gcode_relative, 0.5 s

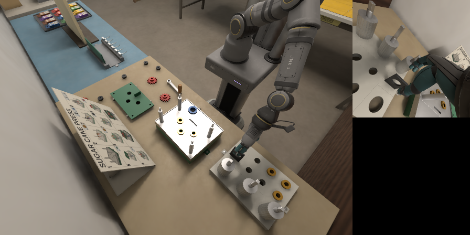R 451 328 131, 0 0 -100, 100 -6 0, 58, tips 12 3 105, 18 74 105, 4 74 105. Base. Camera 805 325 718, -38 -40 -83, -72 70 -1

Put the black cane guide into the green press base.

G91 G1 X1.2 Y-0.8 Z-2.0 A0.0 B0.0 C0.0 S49.2
M100 (thumb) 0.2 4.0 0.0
M100 (index) 0.0 -6.2 0.0
M100 (middle) 0.0 -4.3 0.0
